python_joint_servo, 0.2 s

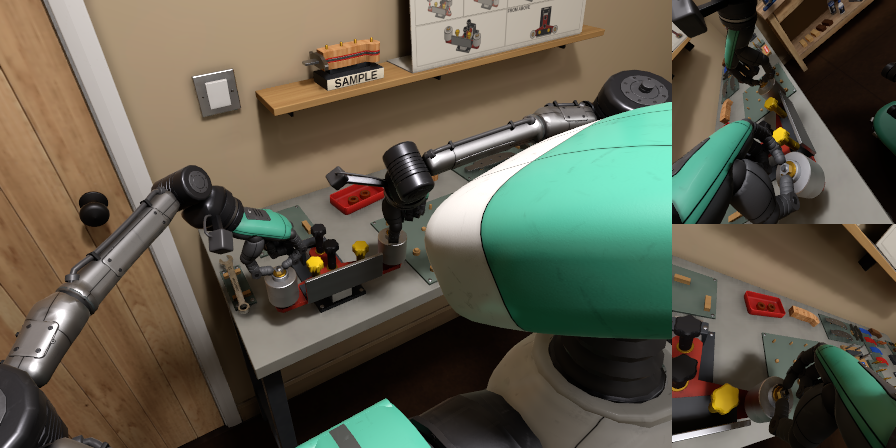R joints 123 33 -102 117 76 -99 116, 468 -87 132, 0 0 -100, 82 -58 0, 6, tips 18 32 106, 18 61 108, 6 44 67, -10 42 60, -22 41 54. L joints 118 55 -103 100 130 -66 -52, 483 134 132, 1 -1 -100, -1 100 -1, 6, tips 18 -31 106, 18 -60 108, 6 -44 67, -10 -41 60, -22 -40 54. Torso joints 219. Base. Camera -24 263 627, 71 -34 -62, -46 -88 -5
right.servo_j([2.155, 0.581, -1.773, 2.049, 1.324, -1.736, 2.017])
right.gripper.move(0.006)
right.move_thumb(0.018, 0.032, 0.106)
right.move_index(0.018, 0.061, 0.108)
right.move_middle(0.006, 0.044, 0.067)
right.move_ring(-0.010, 0.042, 0.060)
right.move_little(-0.022, 0.041, 0.054)
left.servo_j([2.065, 0.962, -1.792, 1.738, 2.264, -1.153, -0.905])
left.gripper.move(0.006)
left.move_thumb(0.018, -0.031, 0.106)
left.move_index(0.018, -0.060, 0.108)
left.move_middle(0.006, -0.044, 0.067)
left.move_ring(-0.010, -0.041, 0.060)
left.move_little(-0.022, -0.040, 0.054)
torso.move(0.219)
base.move(0.000, 0.000, 0.000)

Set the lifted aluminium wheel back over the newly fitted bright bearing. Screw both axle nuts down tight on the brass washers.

right.servo_j([2.155, 0.581, -1.774, 2.050, 1.323, -1.735, 2.017])
right.gripper.move(0.011)
right.move_thumb(0.017, 0.029, 0.106)
right.move_index(0.017, 0.066, 0.107)
right.move_middle(0.006, 0.044, 0.071)
right.move_ring(-0.010, 0.042, 0.062)
right.move_little(-0.021, 0.040, 0.057)
left.servo_j([2.065, 0.963, -1.792, 1.739, 2.264, -1.153, -0.904])
left.gripper.move(0.011)
left.move_thumb(0.018, -0.029, 0.106)
left.move_index(0.017, -0.065, 0.108)
left.move_middle(0.006, -0.044, 0.071)
left.move_ring(-0.010, -0.041, 0.062)
left.move_little(-0.022, -0.040, 0.056)
